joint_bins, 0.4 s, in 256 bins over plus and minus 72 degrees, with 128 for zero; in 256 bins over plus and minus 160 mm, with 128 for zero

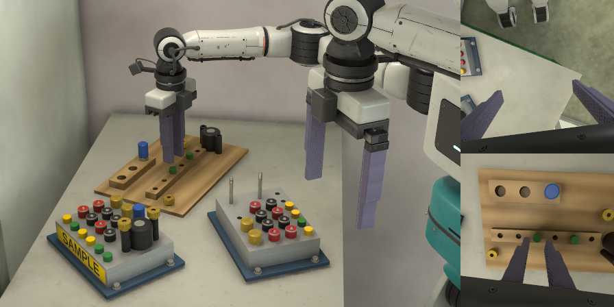R joints 89 74 -87 62 -91 92 44, 441 -614 73, 0 1 -100, -83 -56 0, 28. L joints 139 13 -111 74 -43 97 -125, 437 57 344, 0 0 -100, 0 100 0, 128. Torso joints 320. Base. Camera 946 826 894, -36 -80 -47, -91 40 1

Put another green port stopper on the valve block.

126 127 128 127 129 126 127 56 128 128 128 128 128 128 128 255 128 128 128 128
